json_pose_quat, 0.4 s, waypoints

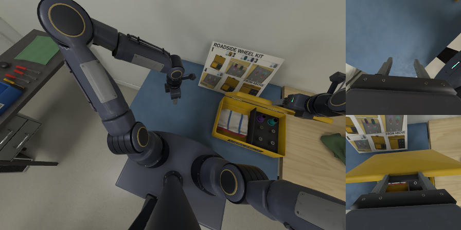R 409 -338 332, 45 0 -89, 0 -100 0, 80. L 364 141 196, 0 0 -100, -87 -50 0, 60. Base. Head 21 67. Camera 27 21 785, 37 14 -92, 35 -94 0
{"right": {"position": [0.409, -0.338, 0.332], "rotation": [0.000, 0.973, 0.001, 0.231], "gripper": 0.080}, "left": {"position": [0.364, 0.141, 0.196], "rotation": [0.000, -0.866, 0.500, 0.000], "gripper": 0.060}, "base": [0.000, 0.000, 0.000], "head": [0.359, 1.168]}

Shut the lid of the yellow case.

{"right": {"position": [0.335, -0.339, 0.269], "rotation": [0.000, 0.981, 0.001, 0.192], "gripper": 0.070}}
